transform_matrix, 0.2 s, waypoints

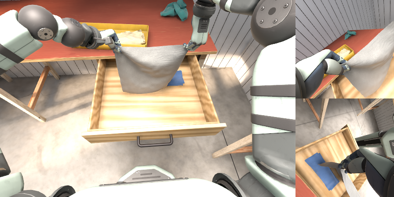R 572 -200 1019, 45 18 -87, -88 -9 -47, 0, tips 11 45 101, 17 34 102, 3 45 106, -11 38 102. L 579 73 1001, 5 -39 -92, -97 20 -14, 0, tips 13 -37 104, 18 -42 106, 3 -39 106, -11 -38 102. Base. Head -4 58. Camera 124 -4 1370, 53 -4 -85, -7 -100 0
right matrix: 0.163 -0.877 0.452 0.572 -0.979 -0.087 0.185 -0.200 -0.123 -0.472 -0.873 1.019; gripper: 0.000; thumb: 0.011 0.045 0.101; index: 0.017 0.034 0.102; middle: 0.003 0.045 0.106; ring: -0.011 0.038 0.102
left matrix: -0.239 -0.970 0.052 0.579 -0.897 0.200 -0.394 0.073 0.372 -0.140 -0.918 1.001; gripper: 0.000; thumb: 0.013 -0.037 0.104; index: 0.018 -0.042 0.106; middle: 0.003 -0.039 0.106; ring: -0.011 -0.038 0.102
base: 0.000 0.000 0.000
head: -0.071 1.011

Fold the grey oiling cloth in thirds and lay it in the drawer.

right matrix: 0.177 -0.855 0.487 0.589 -0.977 -0.092 0.194 -0.200 -0.121 -0.510 -0.852 1.028; thumb: 0.018 0.072 0.080; index: 0.015 0.017 0.091; middle: 0.004 0.031 0.099; ring: -0.011 0.039 0.102
left matrix: -0.238 -0.970 0.054 0.595 -0.898 0.198 -0.394 0.073 0.371 -0.143 -0.918 1.009; thumb: 0.019 -0.075 0.077; index: 0.014 -0.017 0.092; middle: 0.005 -0.026 0.097; ring: -0.011 -0.039 0.102
